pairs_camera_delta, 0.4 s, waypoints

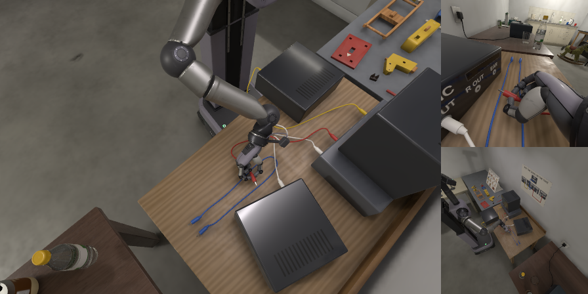R 99 99 770, 27 85 45, -92 36 -14, 3, tips 15 27 90, 15 47 92, 5 37 55, -9 35 49. Base. Camera 1560, -2 -40 -92

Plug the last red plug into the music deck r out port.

position x=+10 y=-2 z=+5 rotation rx=+0.7 ry=-1.2 rz=-2.5 grip=-3 thumb thumb_x=+0 thumb_y=+3 thumb_z=-1 index index_x=+0 index_y=-4 index_z=-2 middle middle_x=+0 middle_y=+0 middle_z=+1 ring ring_x=+0 ring_y=+0 ring_z=+0 | base forward=+1 left=+0 turn_left=+0.0
